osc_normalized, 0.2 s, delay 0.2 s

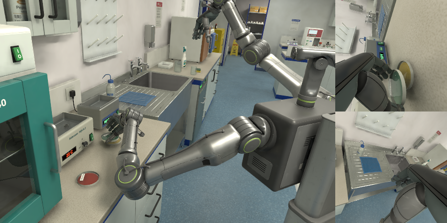R 709 70 551, 0 0 -100, 100 0 0, 114, tips 18 -13 147, 25 124 148, 5 125 149, -15 125 145, -33 123 122. L 646 610 60, 34 57 -75, -89 46 -5, 82, tips 18 -6 148, 25 -109 149, 5 -102 149, -15 -101 145, -32 -103 130. Camera -488 886 694, 81 -43 -39, -44 -89 7

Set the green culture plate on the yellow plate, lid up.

[0.000, 0.000, 0.000, 0.000, 0.000, 0.000, -1.00, 0.000, 0.000, 0.000, 0.000, 0.000, 0.000, 0.000, 0.000, 0.000, 0.000, 0.000, 0.000, 0.000, 0.000, 0.000, 0.021, -0.005, -0.051, -0.002, 0.011, -0.016, -0.18, -0.001, 0.018, 0.000, -0.003, -0.017, -0.004, 0.000, 0.000, 0.000, 0.000, 0.000, 0.000, 0.000, 0.000, 0.000]
